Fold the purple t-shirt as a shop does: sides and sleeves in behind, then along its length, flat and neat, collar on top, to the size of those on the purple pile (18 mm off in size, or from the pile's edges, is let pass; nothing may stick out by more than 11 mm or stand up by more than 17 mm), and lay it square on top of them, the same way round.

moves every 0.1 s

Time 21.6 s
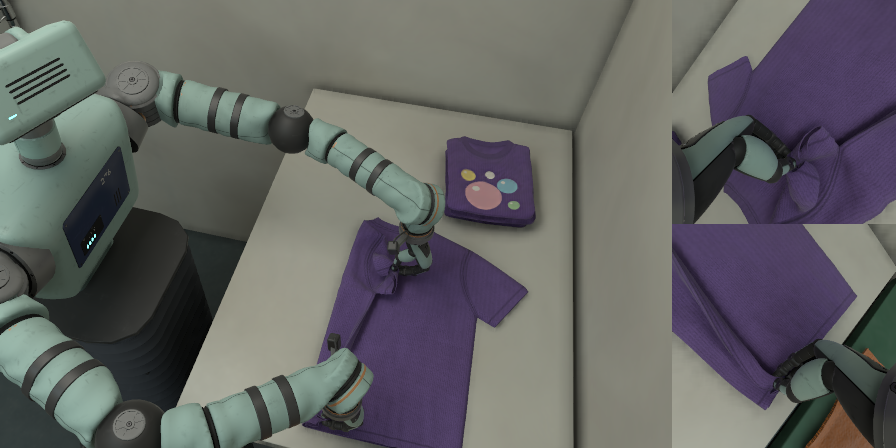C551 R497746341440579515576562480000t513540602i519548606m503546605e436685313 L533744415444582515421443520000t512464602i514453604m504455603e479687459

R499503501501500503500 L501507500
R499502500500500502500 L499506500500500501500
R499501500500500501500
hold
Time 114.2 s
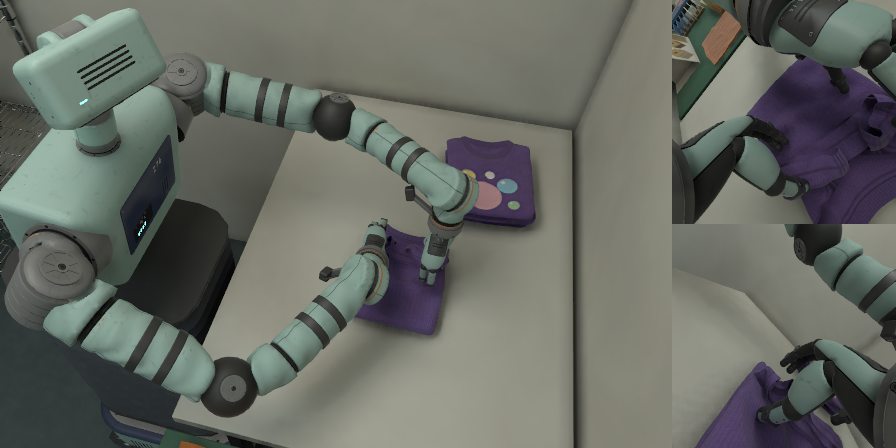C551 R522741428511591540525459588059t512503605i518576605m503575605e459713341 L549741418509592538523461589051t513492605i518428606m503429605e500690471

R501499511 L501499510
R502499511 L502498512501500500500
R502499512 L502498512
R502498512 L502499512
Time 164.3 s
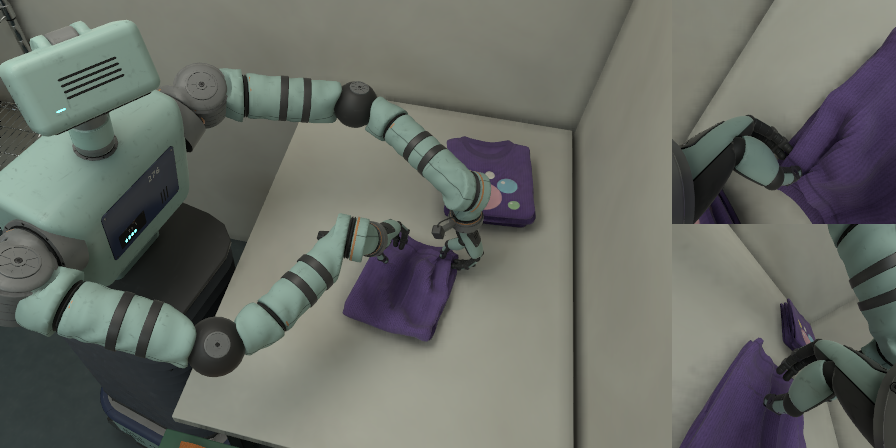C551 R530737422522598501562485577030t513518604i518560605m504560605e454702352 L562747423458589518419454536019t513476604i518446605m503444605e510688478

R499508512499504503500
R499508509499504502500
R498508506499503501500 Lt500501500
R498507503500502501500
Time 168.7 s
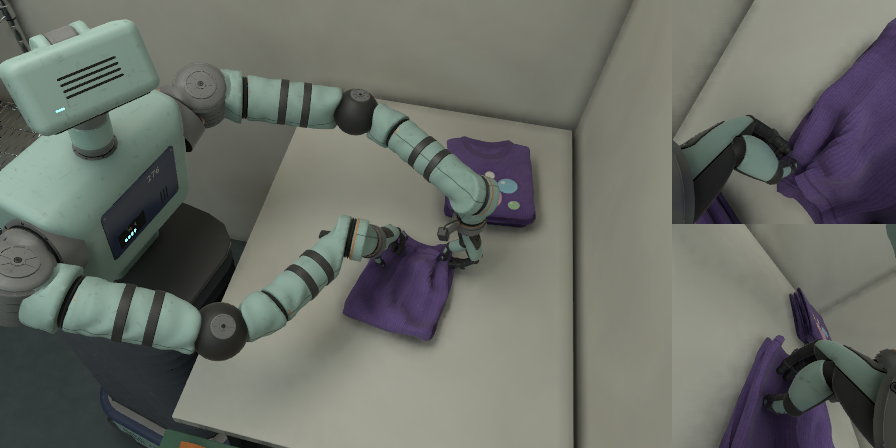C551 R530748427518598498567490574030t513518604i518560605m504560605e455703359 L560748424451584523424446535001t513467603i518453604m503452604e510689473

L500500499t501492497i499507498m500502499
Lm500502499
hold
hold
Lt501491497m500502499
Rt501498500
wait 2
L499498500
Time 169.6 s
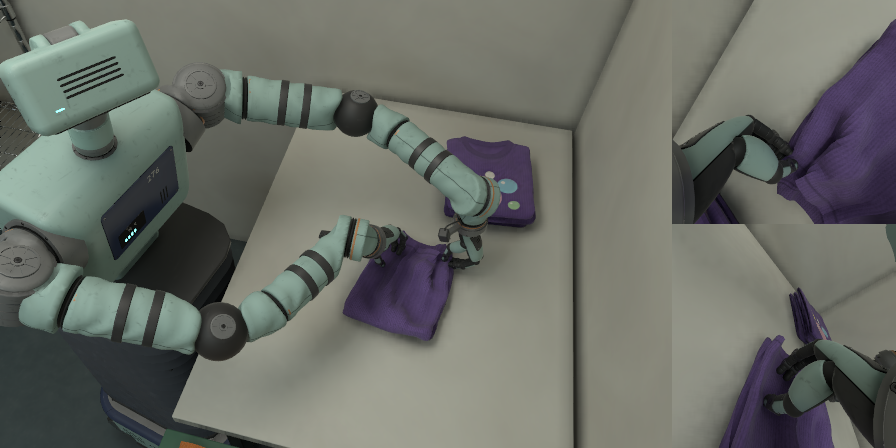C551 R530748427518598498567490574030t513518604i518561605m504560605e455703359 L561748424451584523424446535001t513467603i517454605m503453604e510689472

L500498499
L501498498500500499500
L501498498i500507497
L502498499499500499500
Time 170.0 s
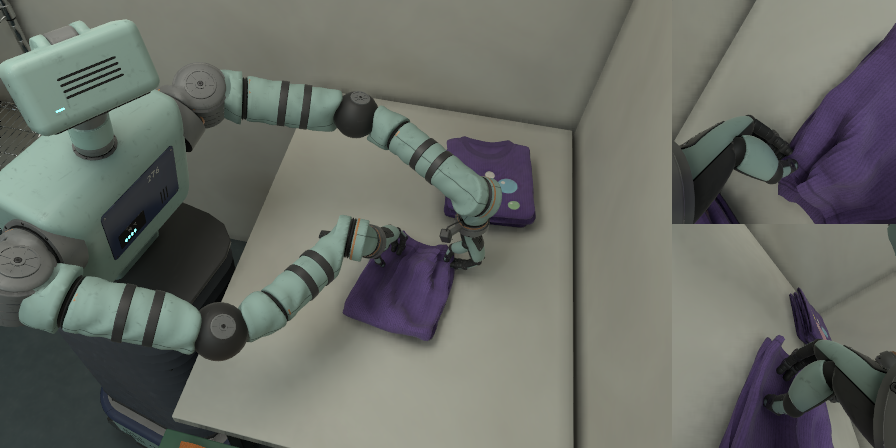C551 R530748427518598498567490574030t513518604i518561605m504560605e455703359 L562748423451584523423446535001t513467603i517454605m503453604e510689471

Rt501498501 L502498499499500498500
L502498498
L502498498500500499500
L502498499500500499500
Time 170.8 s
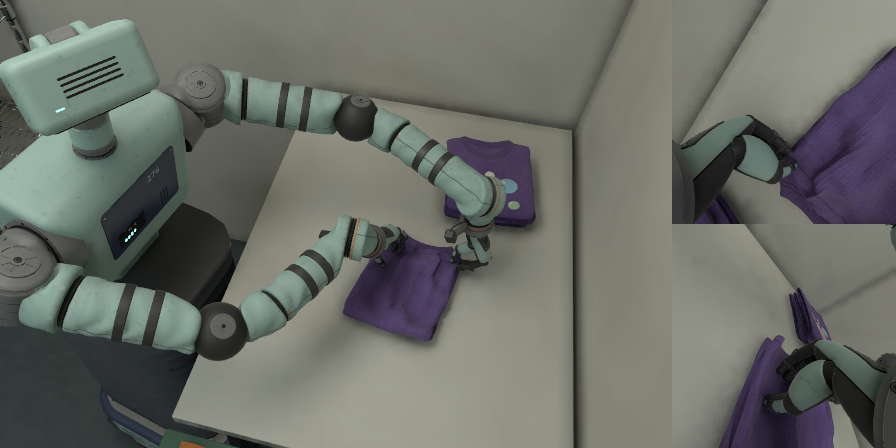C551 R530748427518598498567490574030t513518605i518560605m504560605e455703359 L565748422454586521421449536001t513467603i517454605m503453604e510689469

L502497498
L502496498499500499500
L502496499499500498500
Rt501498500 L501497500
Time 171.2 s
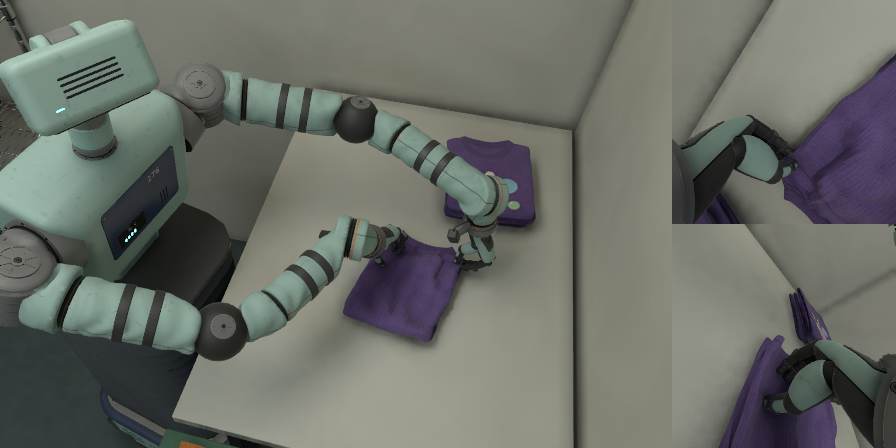C551 R530748427518598498567490574030t513518605i518560605m504560605e455703359 L567747422455587520421451536001t513467603i517454605m503453604e510689467

hold
L499498499
hold
hold
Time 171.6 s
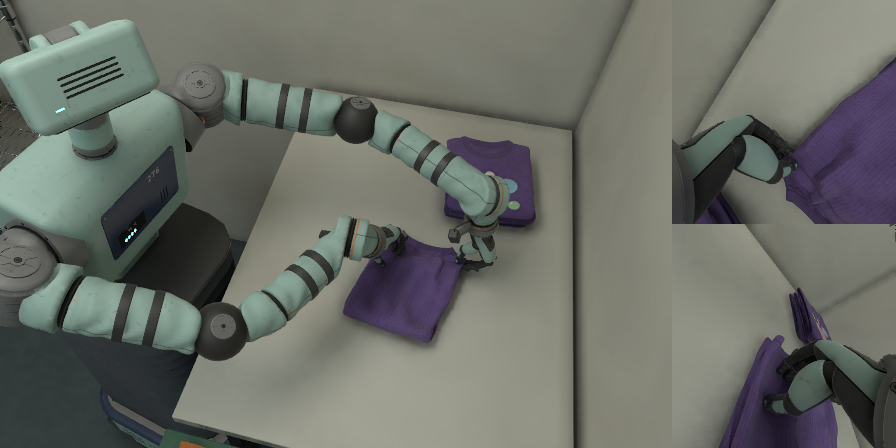C551 R530748427518598498567490574030t513518604i518560605m504560605e455703359 L568747422456587520420451536001t513467603i517454605m503453604e510689467

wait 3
Rt500498500
hold
hold
L499498500
L500498500
Rt501498500 L500498499
L500498499
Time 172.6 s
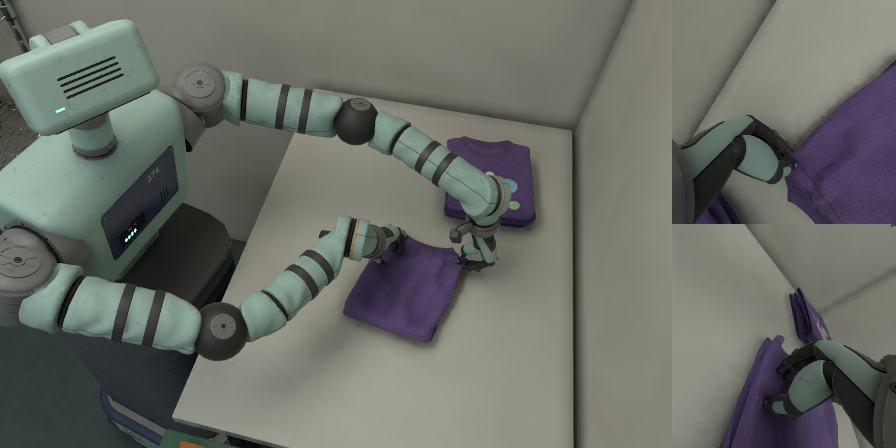C551 R530748427518598498567490574030t513518604i518560605m504560605e455703359 L568747421456587520420451536001t513467603i517454605m503453604e510689466

L499498500
L497497501
L496497502500500499500t500494498i500505498m500501500
Rt501498501 L495497503t500501500i500498500m500497501
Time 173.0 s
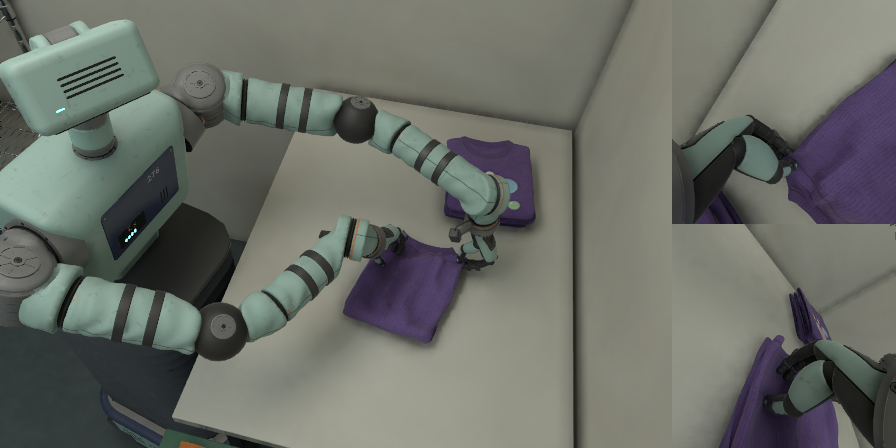C551 R530748427518598498567490574030t513518604i518560605m504560605e455703359 L568747422456588520420452536001t513467603i517454605m503453604e510688467

L495497503499499499500t500506501i500494500m500494501
L496497502499500498500t499507501i500494500m500495501
L496497501499500498500t499509501i501492501m500494501
L495497501499500498500t500505501i500496501m500497501
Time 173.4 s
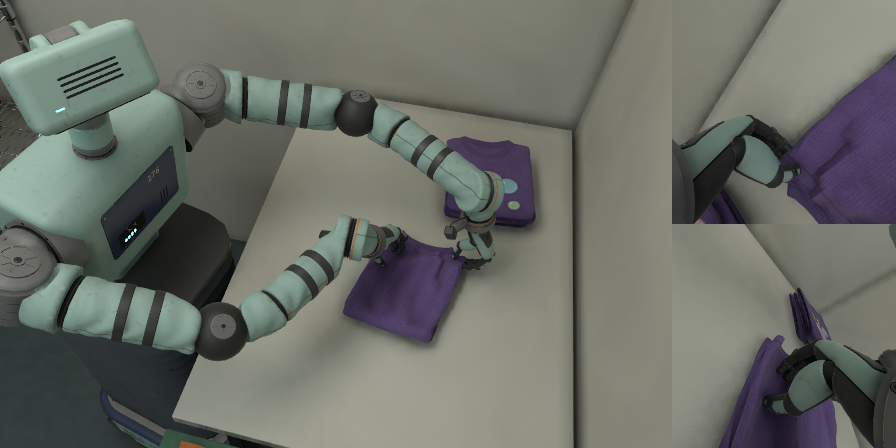C551 R530748427518598498567490574030t513518605i518560605m504560605e455703359 L567746423459589519419455537016t512475604i518446605m503447605e511688472

L496496501499500497500t500505500i500495500m500495500
L498496501499500497500i500498500m500497500
L500497499498500497500t500504500i500496500m500496500
R499498499 L502497498498500496500i500498500
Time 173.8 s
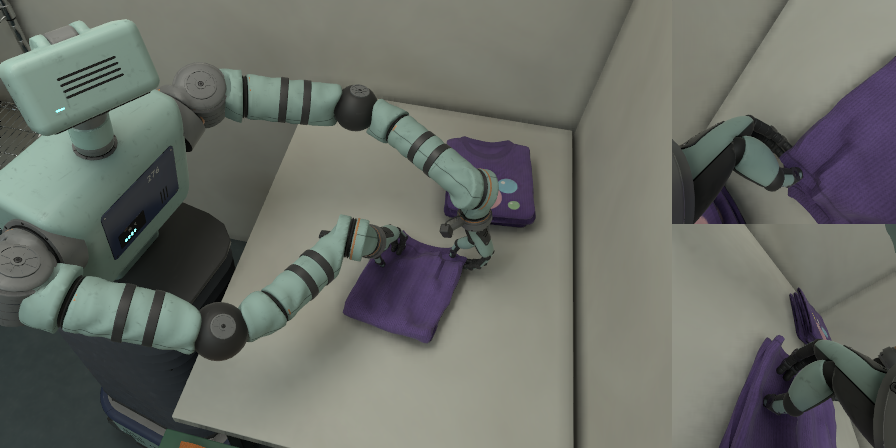C551 R530748427518598498567490574030t513518605i518560605m504560605e455703359 L567746423463591517417460538024t512479604i518442605m503442605e510688475

R497490498 L502496498498500495500t500503500i500497500m500497500
R496481497 L501496499498500495500
R495477496t500499500 L499495499498499495500t500504500i500496500m500497500
R494478495t499500500i500501500m500501500 L498494499498498495500t500503500i500497500
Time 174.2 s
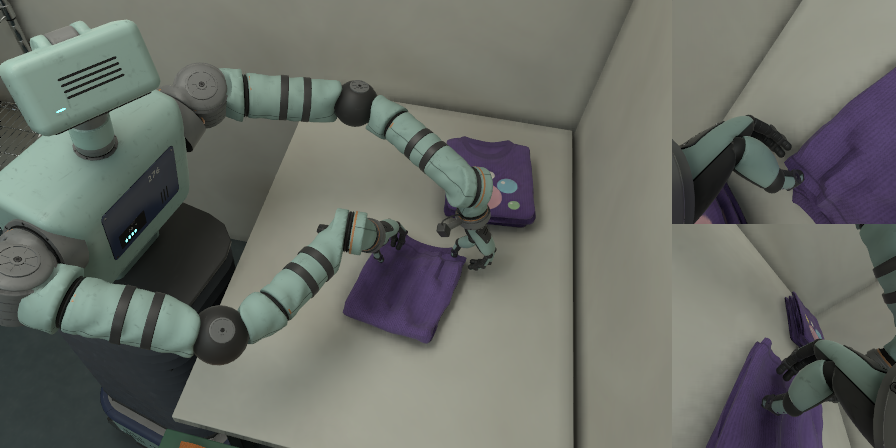C551 R529741425518598498567489574032t513516605i518561605m504560605e455701356 L568745422470594514413467538030t512482604i518439605m503439605e510688479

R493481493501502499500t499501500 L496492498498497495500t500504500i500496500m500496500
R492484491503503499500t499500500i500501500m500502500 L495490498498497496500i500498500
R491486488503503499500i500501500m500501500 L494488497498497496500t500504500i500496500m500496500
R490487485503503499500i500501500m500501500 L493487496498497495500i500498500
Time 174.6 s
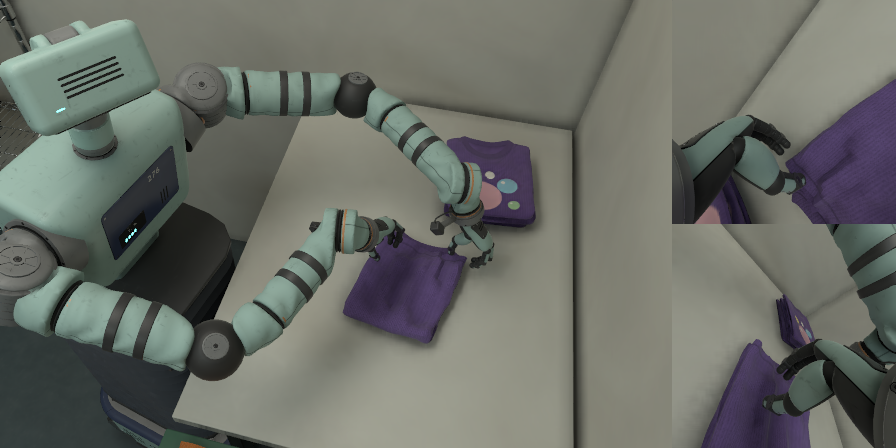C551 R526735422519598500569486571033t513517605i518562605m504562605e454700349 L567742421475596510410473535037t512485604i518436605m503436605e510686483

R489488482503503499500i500501500m500501500 L492487497498497495500t501504500i500496500m500496500
R488489479503503499500t500499500i500502500m500502500 L491487497498497496500i500498500m500498500
R487489477503503500500m500501500 L491489497499497497500t500504500i500496500m500496500
R486489475503503500500t500498500m500501500 L491492498499496497500t500502500i500498500m500498500
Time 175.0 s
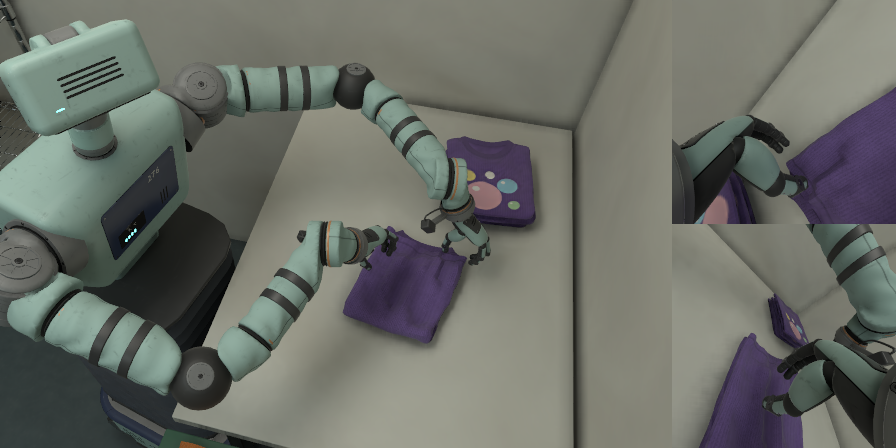C551 R521730412521598504573482566035t512516605i518564605m503564605e451701339 L564737420482598506407481531046t513490604i518432605m503431605e509684487

R486490474503503499500i500501500m500501500 L490494497499496498500t500504500i500496500m500496500
R486490473503503499500t500498500i500501500m500502500 L490495497500496498500t500502500i500498500m500498500
R486491473503503499500i500501500 L490495498500495497500t500505500i500496500m500496500
R486491473503503499500t500498500i500502500 L489495497499495497500t500502500i500498500m500498500
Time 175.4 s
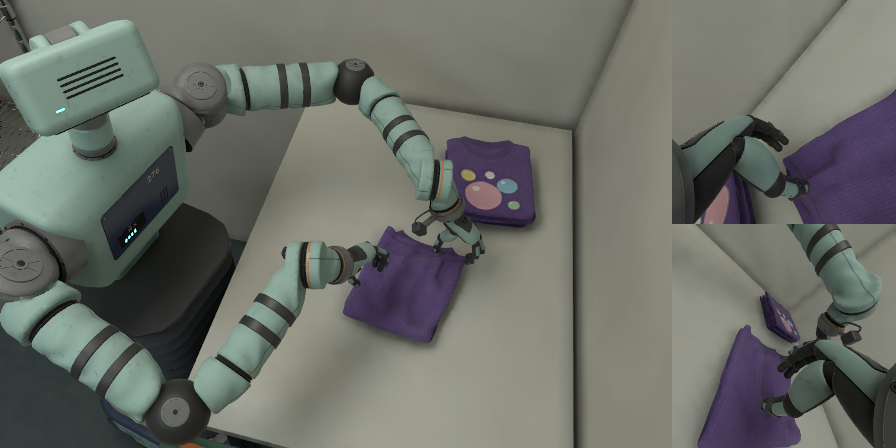C551 R516727400523597508575477562038t512514605i518565605m503565605e444702327 L560735419485599504404485524053t513493604i518428605m503428605e509682489

R487491474503504499500m500501500 L488495496499495497500t500505500i500495500m501495500
R488491475503504499500t500498500i500502500m500501500 L488496496499495497500t500502500i500498500m501498500
R488492476502504500500m500501500 L488497496499495497500t500505500i500495500m500495500
R488492476502504500500t500498500m500502500 L487497496500495497500t500502500i500498500m500498500e501496498
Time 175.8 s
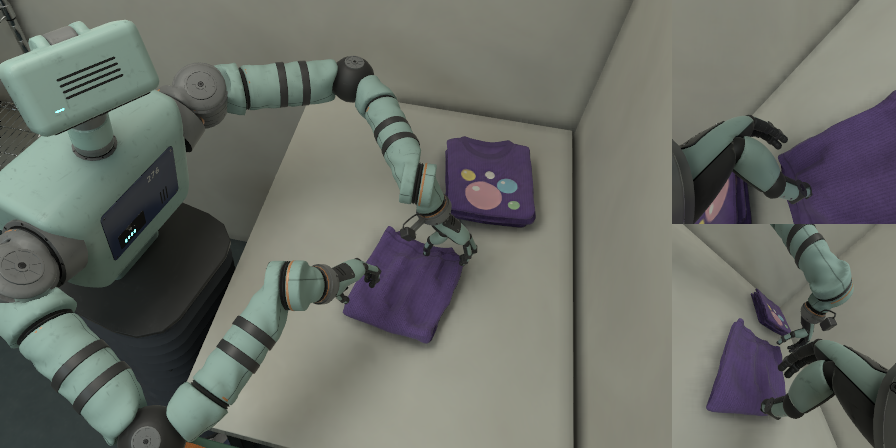C551 R511723390525596510579474556042t512512605i518567605m503566605e437702317 L556734417490599502402490517061t513497604i518424605m504423606e509682490

R488492477502504499500i500501500 L487497496500494497500t500506500i500495500m500495500
R489491477502503499500i500502500 L487497495499494497500t500502500i500498500m500498500
R489492477502503499500m500501500 L486498495499496497500t500505500i500495500m500495500
R489493477502503499500t501498500m500501500 L486499495500497498500t500502500i500498500m500498500
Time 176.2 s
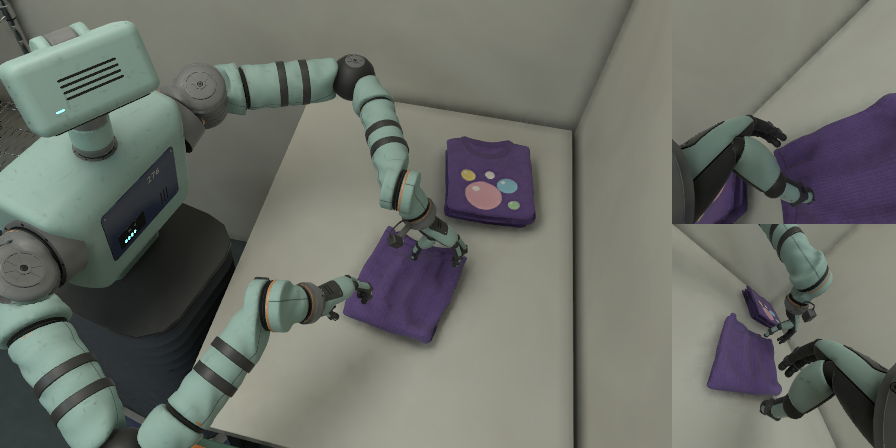C551 R506720379527596512581471551044t512511605i518568605m503568605e429701309 L550734415494600500401494509070t512502604i518419605m504419606e509680489

R490494478502503499500m500501500 L487500495500497498500t500504500i500496500m500496500
R491493479502504499500i500501500m500501500 L487500495500496498500i500498500
R491494479502504499500m500501500 L487501495500496498500t500503500i500497500m500497500
R491495480502503499500t500499500i500501500m500502500 L487502495500497498500t500502500m500497500
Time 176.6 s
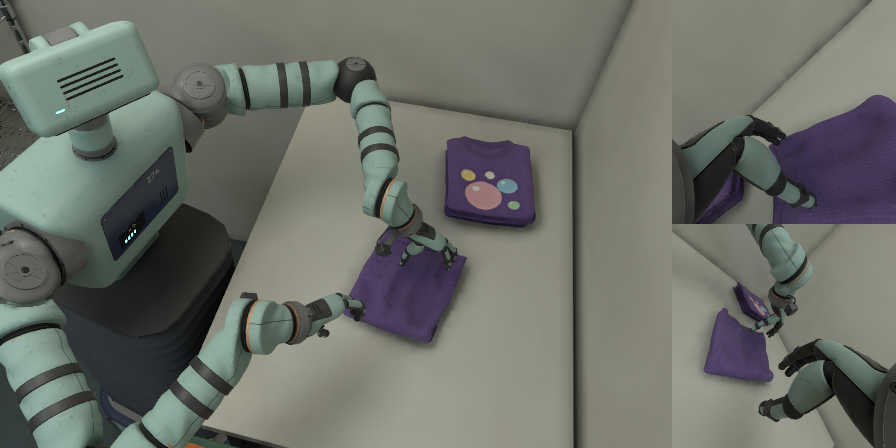C551 R503718370529595514583468545047t513510605i518569605m503569605e421701303 L545735412498600500400498504077t512506604i518415605m503416606e509680488

R491495481501502499500i500501500m500501500 L486502495500497499500t500502500i500498500
R491495482501503500500t500499500i500501500m500501500 L487502495500497499500t500502500i500498500m500497500
R492496483502503500500i500501500 L488503495500497498500t500502500
R493497485502502499500 L489503496
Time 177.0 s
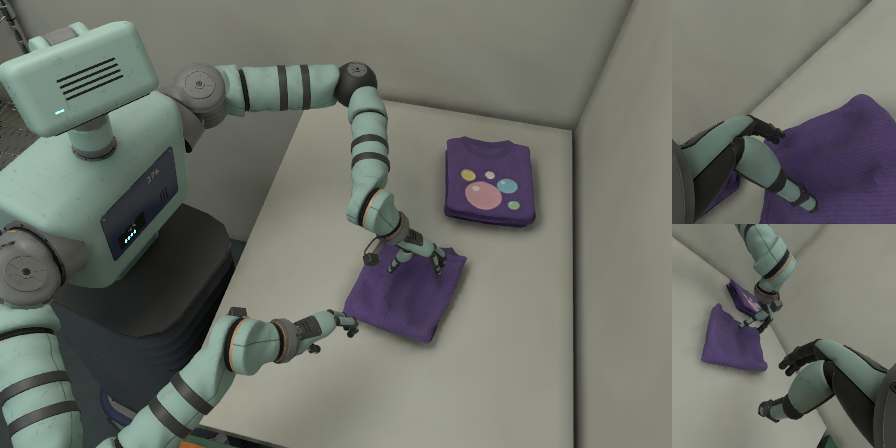C551 R500717362530594515585466541049t513509605i518570605m503570605e413699298 L540737410500600500400500499080t512508604i518414605m503413606e510681485

R496497491 L493501498500499500500
L497499500
hold
hold
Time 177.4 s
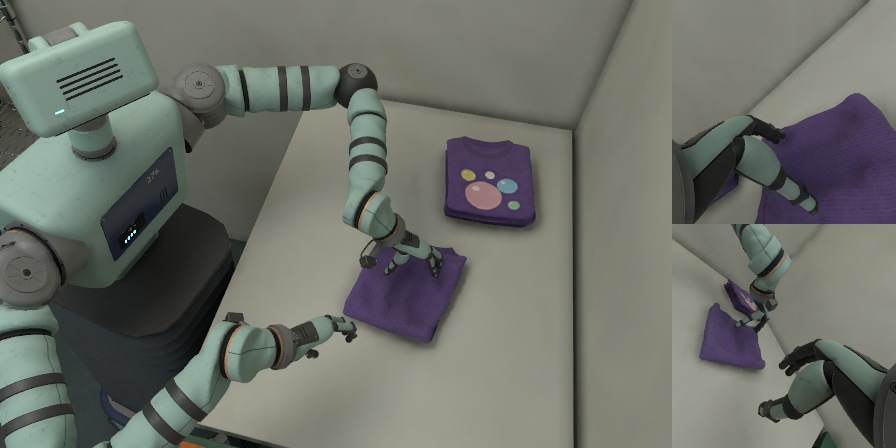C551 R499716360531594515585465541049t513509605i518570605m503570605e411699297 L539737410500600500400500499080t512509604i518414605m503413606e510682484

hold
hold
L499499501
R499499501
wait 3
L499500500
R499498501 L499502500
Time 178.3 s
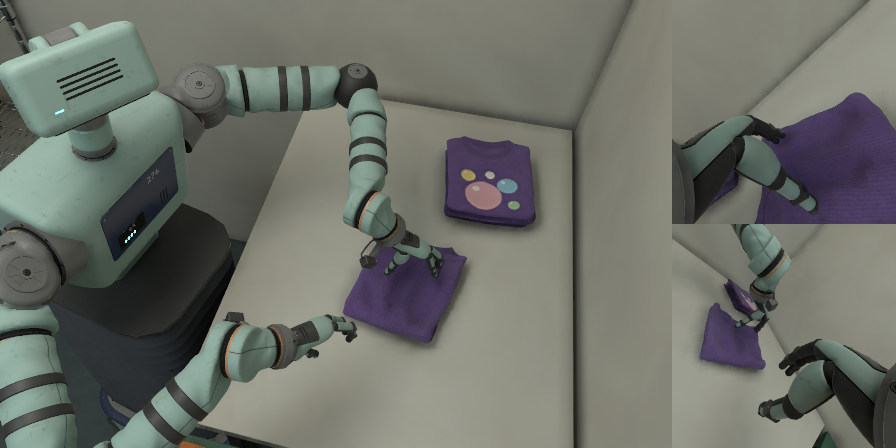C551 R499717360531594515585465541049t513509605i518570605m503570605e411699297 L539738410500600500400500499080t512509604i518414605m503413606e510682484

L499503501
L499504501
L499504500
L499504500
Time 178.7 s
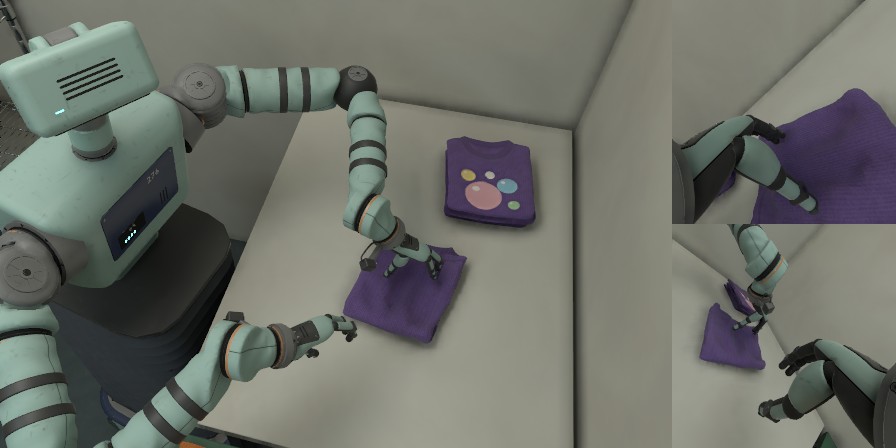C551 R499716361531594515585465541049t513509605i518570605m503570605e411699297 L539740410500600500400500499080t512509604i518414605m503413606e510683484

L499504500
L499504501
L499504501
L499504500
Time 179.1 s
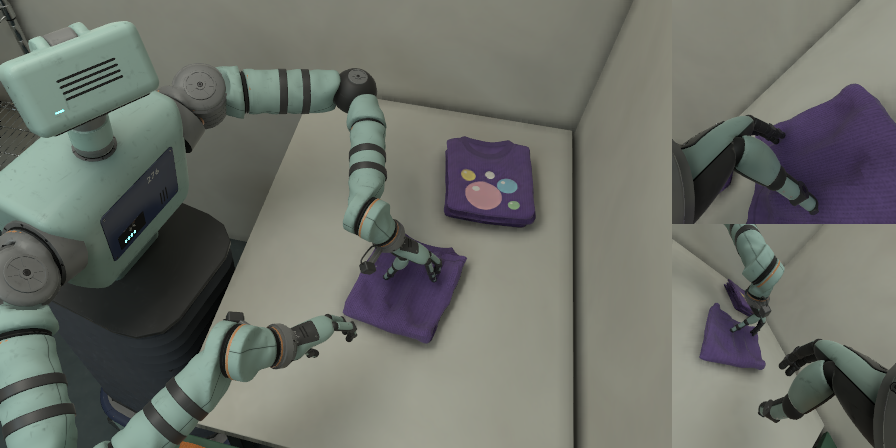C551 R499716361531594515585465541049t513509605i518570605m503570605e411699297 L539742410500600500400500499080t512509604i518414605m503413606e510685484

L499504500
L499504500
L499503501
L499503501
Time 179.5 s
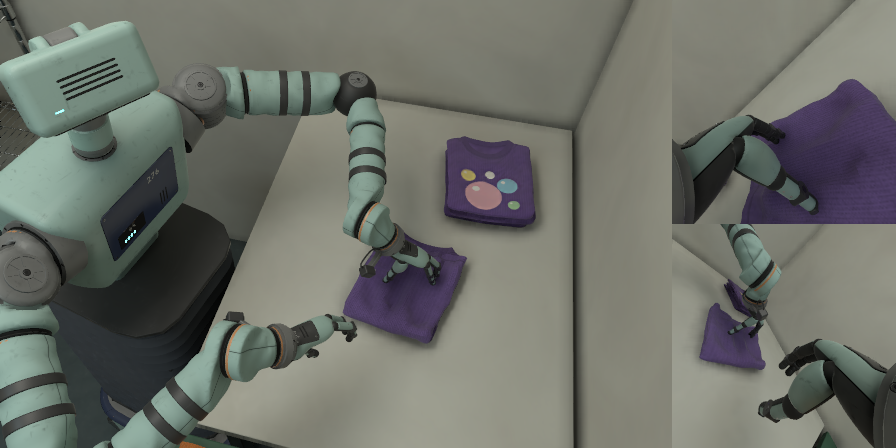C551 R499716360531594515585465541049t513509605i518570605m503570605e411699297 L539745410500600500400500499080t512509604i518414605m503413606e510686484

L499503501
L499503500
L499503500
L499502501
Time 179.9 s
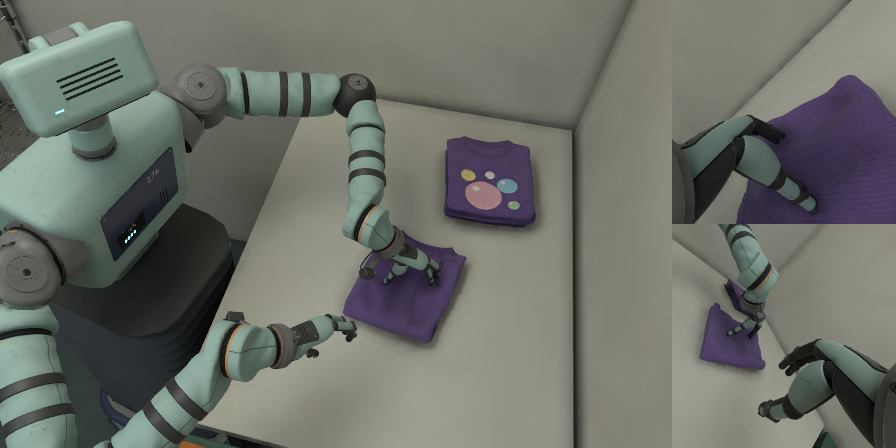C551 R499716361531594515585465541049t513509605i518570605m503570605e411699297 L539747410500600500400500499080t512509604i518414605m503413606e510687483

L499502501
L499502500
L499502500
L499502501i500498499
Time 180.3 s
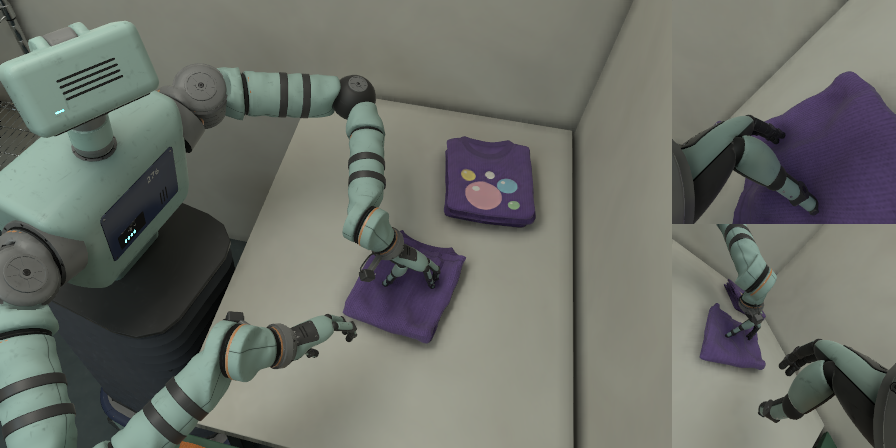C551 R499716361531594515585465541049t513509605i518570605m503570605e411699297 L539748410500600500400500499080t512509604i518414605m503413606e510688483

L499502501
L499502500t501500500
L499502500i500497499m500500499
hold
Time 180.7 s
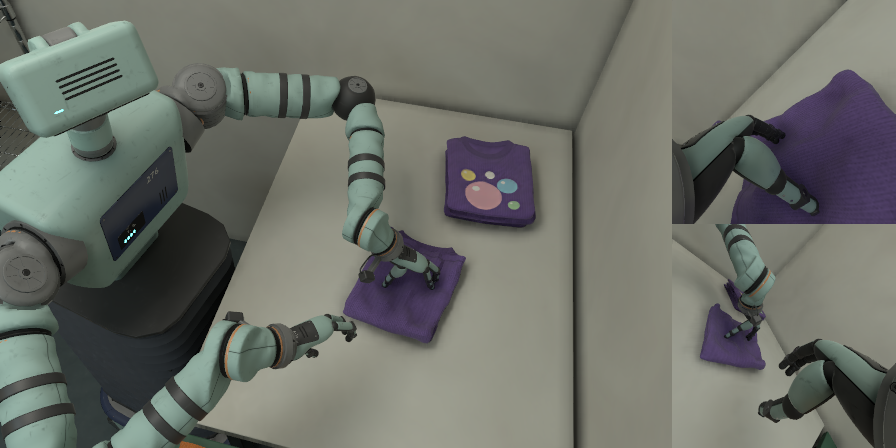C551 R499716361531594515585465541049t513509605i518570605m503570605e411699297 L539749410500600500400500499080t512510603i518414605m504412605e509689483

Li500497499
Lt501498501i499497499
hold
Lm500501501
L499500501
hold
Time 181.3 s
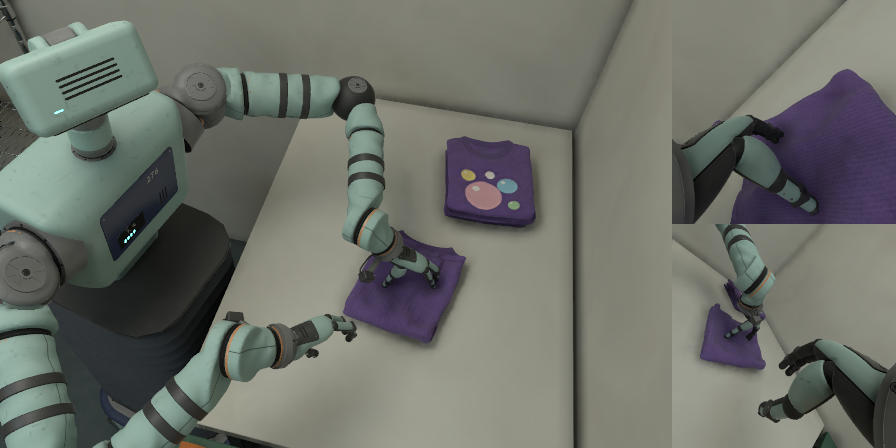C551 R499716360531594515585465541049t513509605i518570605m503570605e411699297 L539749410500600500400500499080t512509604i517411604m504412605e509689483

Li501500500
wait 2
L501501500501502500500t502498501i500501501
L502502500501504500500
L503501500500506500500
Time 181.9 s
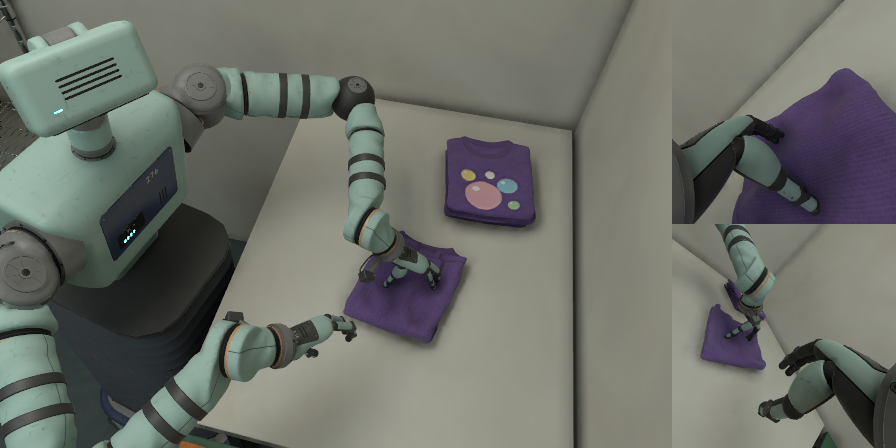C551 R499716361531594515585465541049t513509605i518570605m503570605e411699297 L540749410500600501400500502080t513510604i517412605m503413605e509689483

L504501500499507500500i501500500
L505501500500507500500t500497501
L506501500500507500500
L506501499500508501500t499497501
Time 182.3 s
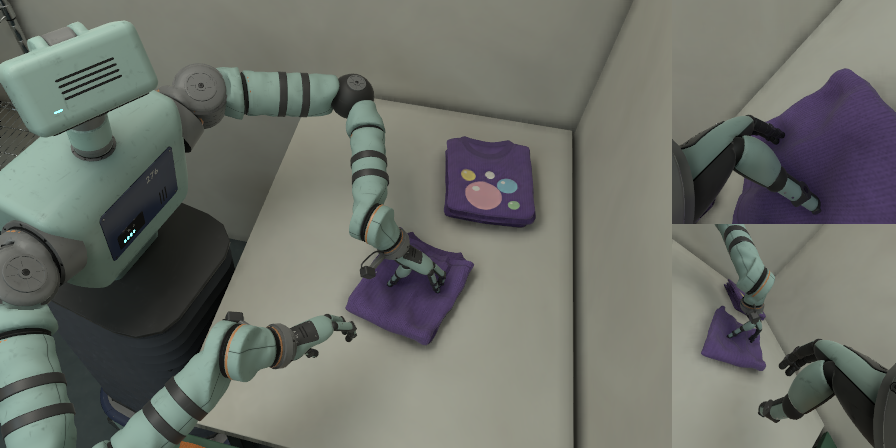C551 R499716360531594515585465541049t513509605i518570605m503570605e411699297 L542749409500600500401500513080t514509604i518413605m503414605e509689485

L506501499500509500500m500499501
L506501500500510500500t498497501m500498501
L507501500500510501500m500498500
L507502499500510501500
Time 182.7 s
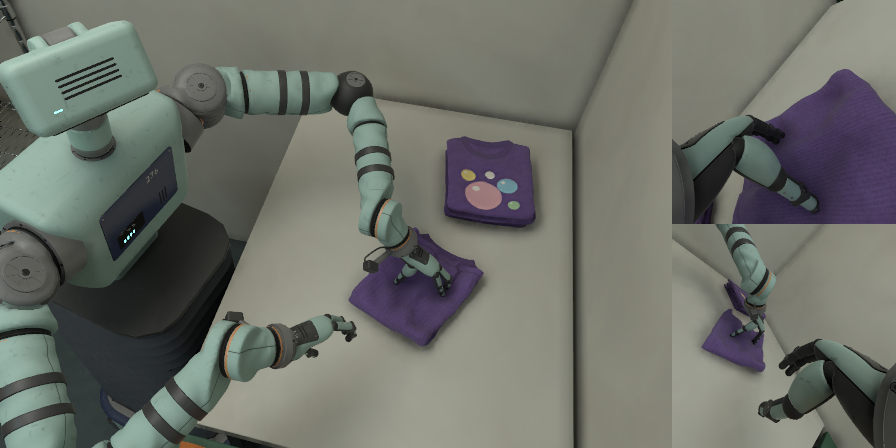C551 R499716361531594515585465541049t513509605i518570605m503570605e411699297 L545749408500600500404500527080t513509604i518413605m504413606e509689487

L507502499500511500500i501498499
L508501499500511500500m500498500
L508501500500512500500t499498501e500497502
L508502500500512501500
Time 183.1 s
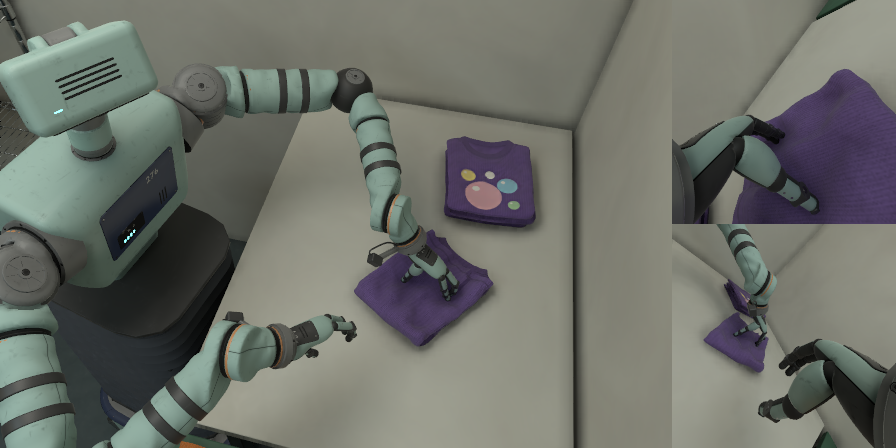C551 R499716361531594515585465541049t513509605i518570605m503570605e411699297 L548749408501600500409500541080t513509604i518414605m504413606e509688488

L508501499500512501500t498498501m499498500
L509501499500512500500
L509502499500513500500i501497499
L509501499500513500500
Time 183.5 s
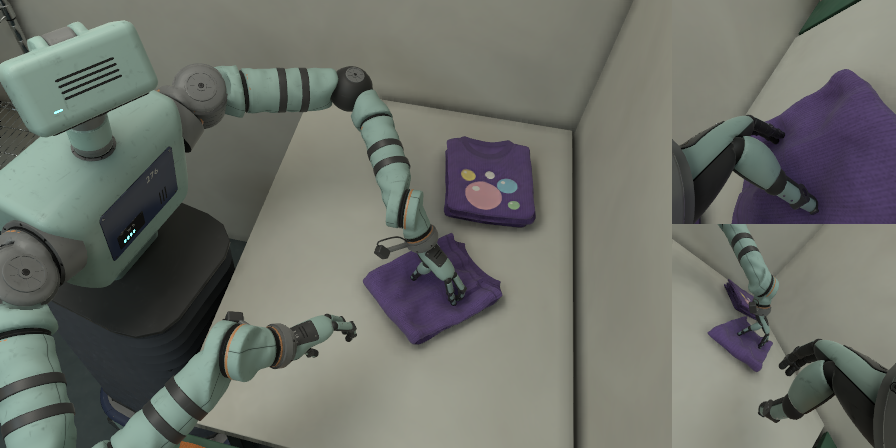C551 R499716361531594515585465541049t513509605i518570605m503570605e411699297 L552749407500600500419500559080t512509604i518413605m503412605e508687489

L509501499500513500500i501497499
L509501499500513501500t500498501
L508501499500513501500i500498499
L508501498500513500500
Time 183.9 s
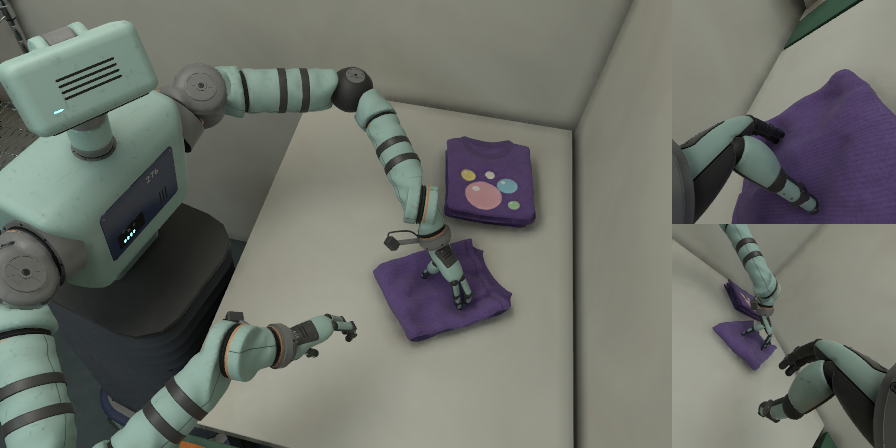C551 R499716361531594515585465541049t513509605i518570605m503570605e411699297 L556749406500600500432500573080t512509604i518413605m503412605e509687488

L508501498500512500500
L508502499500512500500m500499499
L508502499500512500500
L508501499501512500500
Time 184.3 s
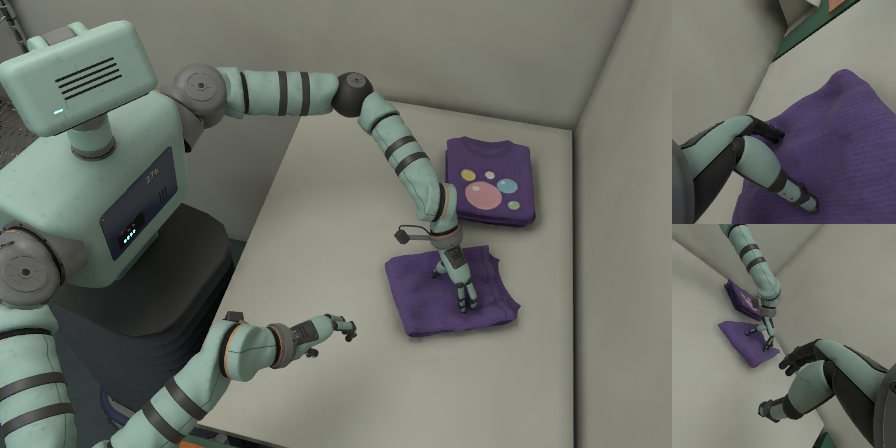C551 R499716361531594515585465541049t513509605i518570605m503570605e411699297 L560749405500600500446500584080t513509604i518413605m503412605e509689486

L508501499501512500500i501497498
L508501499500512500500i501497498
L507501499500511500500t500499500i501497498
L506502499500511500500i501497498m500499501
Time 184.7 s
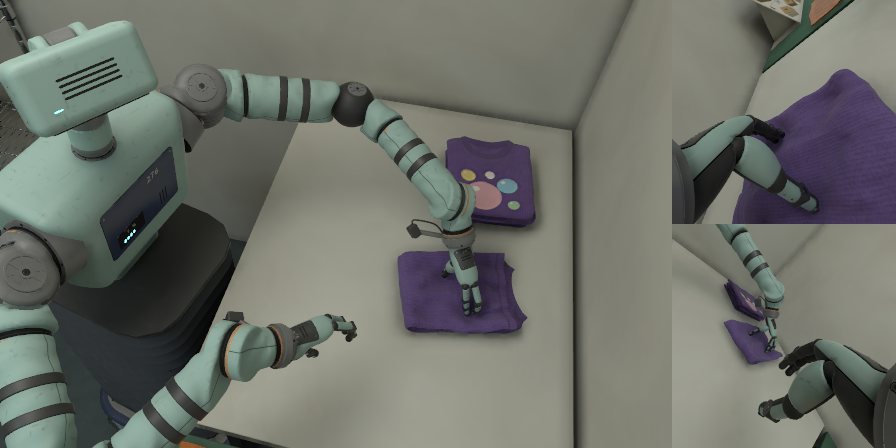C551 R499716361531594515585465541049t513509605i518570605m503570605e411699297 L564749405500600500461500592080t513509604i518413605m503412604e509691482

L506502499500510500500i500496498
L507501499501510500500i500496498
L506501499501509500500i500495498
L505502499500509500500t498498500i500495497
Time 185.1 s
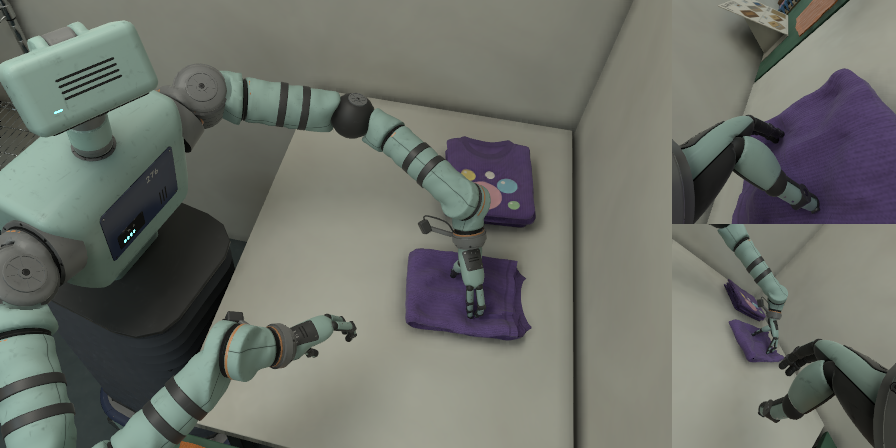C551 R499716361531594515585465541049t513509605i518570605m503570605e411699297 L567749404500600500475500597080t514509604i518412605m504411605e509694476

L505501500500508500500
L505501500501508500500m500501500
L504501500501507500500
L503501500501506500500
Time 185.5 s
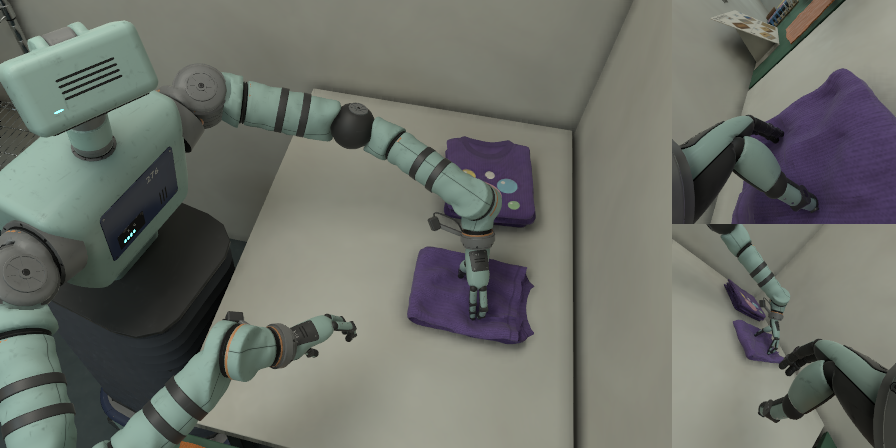C551 R499716361531594515585465541049t513509605i518570605m503570605e411699297 L569749404500600500485500599080t513508603i518411604m504411605e509695470

L503501500500506500500i501496498
hold
Lm499501501
L499501501t499498500i500496498
Lt499496500i500496498
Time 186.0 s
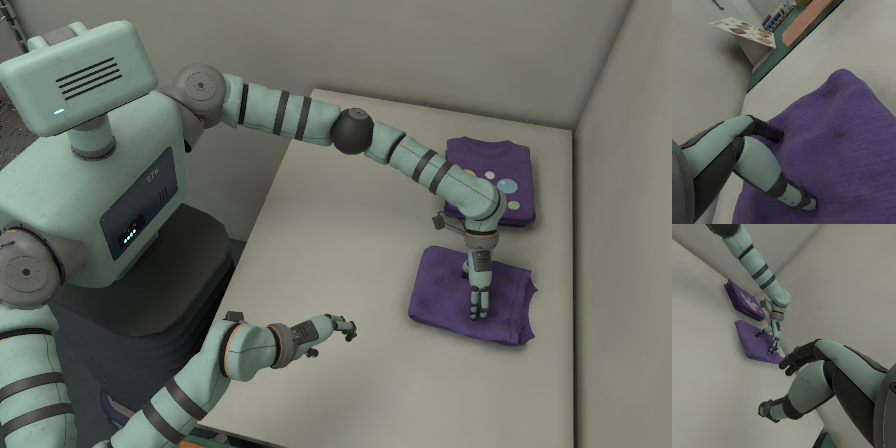C551 R499716361531594515584465541049t513509605i518570605m503570605e411699297 L570749403500600500490500599080t513508603i518411604m504412605e509695466

hold
Lm499502500
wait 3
Lt500498501
hold
Lt501498501
Lt501498500
hold
hold
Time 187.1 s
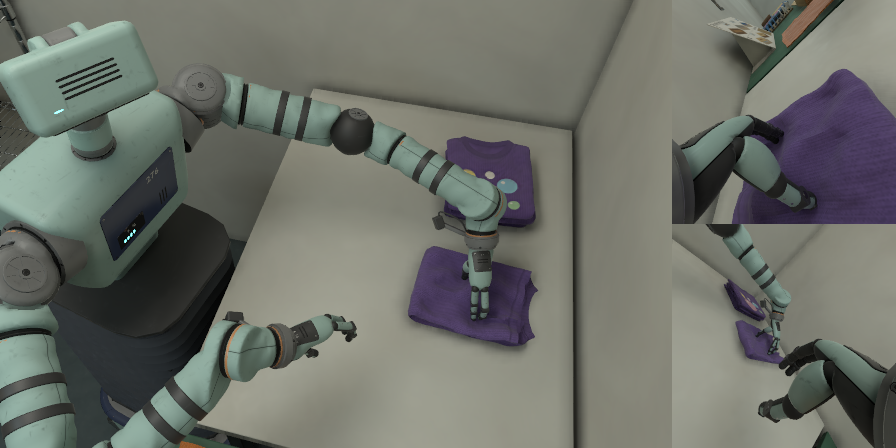C551 R499716361531594515585465541049t513509605i518570605m503570605e411699297 L570749403500600500490500599080t513506603i518411604m503412605e509695465

Lm499502501
L499501501501500500500
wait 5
Li501497498
Li501498498
Li500498498
Li500497498
Li500497498
Lt501498501
hold
hold
hold
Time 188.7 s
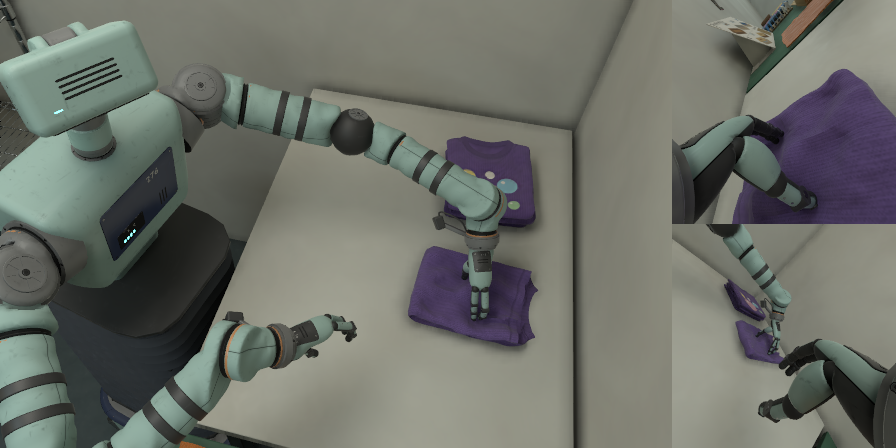C551 R499716361531594515585465541049t513509605i518570605m503570605e411699297 L570749403500600500490500599080t513506604i518411604m503412605e509695465

hold
L498495501i501497498
L498489501500499500500t501497501i501498498m500503500
L498485501500498500500i501498498m500503500
